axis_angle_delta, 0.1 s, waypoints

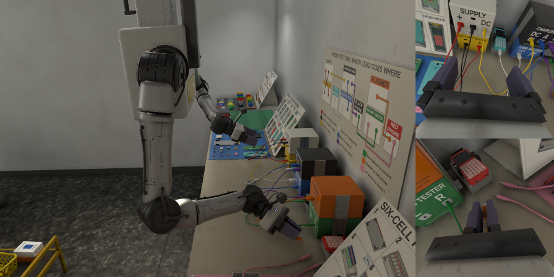R 411 -240 47, 77 -45 -44, -51 -86 0, 11. L 325 277 167, 90 -1 -43, -1 -100 0, 94. Base. Camera 218 -995 681, -8 93 -37, 100 6 -6

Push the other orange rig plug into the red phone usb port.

right position: 0.8 -1.7 0.9; rotation: 0.01 0.00 1.00 17.6; gripper: 0.0
left position: 0.0 0.0 0.0; rotation: 0.80 -0.34 0.49 0.2
base: 0.0 0.0 0.0
